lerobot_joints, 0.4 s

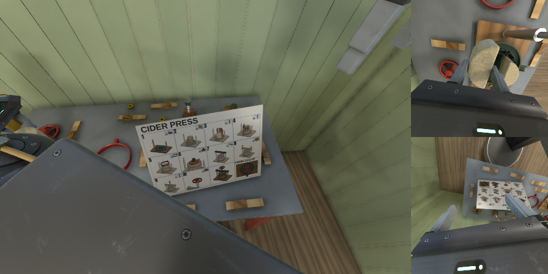R joints 156 5 -119 95 -62 64 -58, 419 -60 563, 0 0 -100, -84 54 0, 110. L joints 62 114 -85 86 -69 16 1, 135 761 190, 4 -5 -100, -89 -45 -1, 50. Torso joints 739. Base. Camera 113 35 684, 50 27 -82, 47 -88 0
{"right_j1.pos": 156.3, "right_j2.pos": 4.5, "right_j3.pos": -118.7, "right_j4.pos": 94.9, "right_j5.pos": -62.2, "right_j6.pos": 64.0, "right_j7.pos": -58.4, "right_grip.pos": 100, "left_j1.pos": 61.9, "left_j2.pos": 114.2, "left_j3.pos": -85.3, "left_j4.pos": 85.7, "left_j5.pos": -68.9, "left_j6.pos": 16.2, "left_j7.pos": 1.0, "left_grip.pos": 45, "t1.pos": 738.9, "forward.pos": 0.0, "left.pos": 0.0, "turn_left.pos": 0.0}

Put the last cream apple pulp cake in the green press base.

{"right_j1.pos": 156.4, "right_j2.pos": 4.6, "right_j3.pos": -118.8, "right_j4.pos": 95.0, "right_j5.pos": -62.2, "right_j6.pos": 64.0, "right_j7.pos": -58.5, "right_grip.pos": 100, "left_j1.pos": 60.1, "left_j2.pos": 115.8, "left_j3.pos": -93.9, "left_j4.pos": 81.1, "left_j5.pos": -65.6, "left_j6.pos": 17.6, "left_j7.pos": 0.0, "left_grip.pos": 40, "t1.pos": 738.7, "forward.pos": 0.0, "left.pos": 0.0, "turn_left.pos": 0.0}
